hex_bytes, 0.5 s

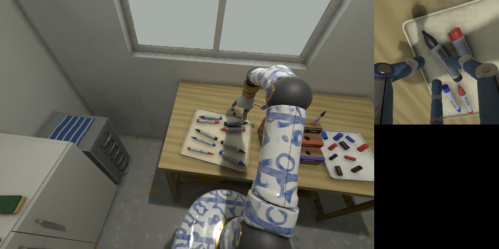R 281 684 589, -1 100 0, -88 -1 -47, 41, tips 0 -29 147, 25 14 147, -24 14 147. Base. Camera 750, 0 79 61, 100 0 0

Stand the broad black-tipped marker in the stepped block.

7FA802855800800800B64800800800800800800800800800800800800
